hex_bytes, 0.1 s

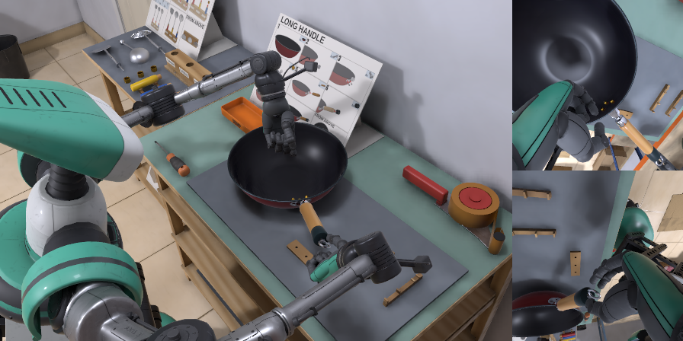R 80 786 607, -20 31 93, -30 88 -36, 23, tips 15 28 124, 24 66 125, 6 66 125, -10 39 64, -22 39 59. L 26 766 874, 16 37 -91, -5 -92 -39, 5, tips 18 -32 107, 18 -62 108, 6 -44 74, -10 -41 66, -21 -39 60. Base. Camera 952, -5 68 73, 100 8 0

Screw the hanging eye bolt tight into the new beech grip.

8027FE7E7800800800C2D80080080080080080080080080080380D80A800800800800800800800800800F2E800800800800800800800800800800800800800800800800800800
